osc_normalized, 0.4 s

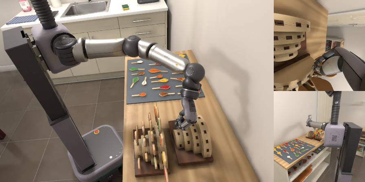R 280 -637 151, -52 28 -81, -20 -96 -20, 0, tips 13 32 104, 14 45 105, 5 37 62, -8 34 55. Base. Camera -18 -939 712, 33 67 -67, 84 -53 -11

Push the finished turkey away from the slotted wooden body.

[-0.018, -0.009, -0.050, -0.029, 0.044, -0.052, 0.99, 0.000, 0.000, 0.000, 0.000, 0.000, 0.000, 0.000, 0.000, 0.000, 0.000, 0.000, 0.000, 0.000, 0.000, 0.000]
